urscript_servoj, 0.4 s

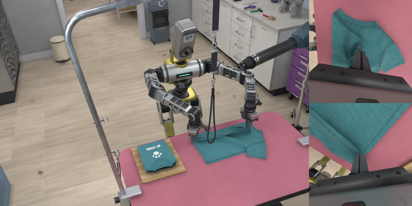R joints 103 9 -115 50 -56 84 -17, 559 -77 944, -12 10 -99, 78 -61 -15, 2. L joints 91 31 -81 58 85 -98 -55, 583 247 967, 2 0 -100, 99 14 2, 3. Torso joints 372. Base. Camera 1881 -550 2189, -81 15 -57, 23 97 -8
servoj([1.8003, 0.1545, -2.0131, 0.8654, -0.9801, 1.4626, -0.3012]) # right
rq_move(251) # right
servoj([1.5890, 0.5406, -1.4093, 1.0188, 1.4807, -1.7038, -0.9601]) # left
rq_move(248) # left
set_torso([0.372])
set_base([0.000, 0.000, 0.0000])

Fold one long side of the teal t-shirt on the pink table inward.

servoj([1.7453, 0.1354, -2.0039, 0.7745, -0.9542, 1.4740, -0.3015]) # right
rq_move(255) # right
servoj([1.5344, 0.4900, -1.4156, 0.9105, 1.4584, -1.6540, -1.0040]) # left
rq_move(253) # left
